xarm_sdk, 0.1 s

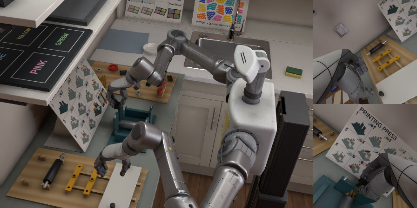R 613 -105 155, 0 0 -100, 100 1 0, 16, tips 16 35 134, 25 67 135, 6 66 135, -11 64 132. L 498 340 212, 0 0 -100, -100 0 0, 46, tips 13 -20 134, 25 -82 136, 6 -82 135, -11 -83 131. Base. Camera 221 1268 1235, 12 -79 -60, -98 -20 6
right.set_servo_cartesian([612.5, -104.5, 154.9, 180.0, 0.2, 90.6])
right.set_gripper_position(128)
right.move_thumb(16.0, 34.7, 133.8)
right.move_index(24.8, 67.0, 135.1)
right.move_middle(6.4, 66.0, 135.1)
right.move_ring(-11.5, 64.3, 131.8)
left.set_servo_cartesian([498.5, 340.2, 211.5, -179.7, 0.0, -90.0])
left.set_gripper_position(379)
left.move_thumb(13.5, -19.7, 134.4)
left.move_index(24.6, -82.3, 135.6)
left.move_middle(6.4, -82.1, 135.4)
left.move_ring(-11.4, -82.6, 131.5)
base.move(0.0, 0.0, 0.0)

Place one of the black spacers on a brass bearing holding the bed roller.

right.set_servo_cartesian([611.2, -104.3, 147.4, 179.9, 0.0, 90.8])
right.set_gripper_position(5)
right.move_thumb(17.0, 61.7, 123.7)
right.move_index(22.8, 51.2, 129.3)
right.move_middle(6.0, 59.1, 132.7)
right.move_ring(-11.3, 59.0, 130.0)
left.set_servo_cartesian([498.0, 338.9, 212.2, -179.7, 0.0, -90.0])
left.set_gripper_position(381)
left.move_thumb(13.4, -19.7, 134.5)
left.move_index(24.5, -82.3, 135.6)
left.move_middle(6.4, -81.8, 135.4)
left.move_ring(-11.5, -82.5, 131.4)
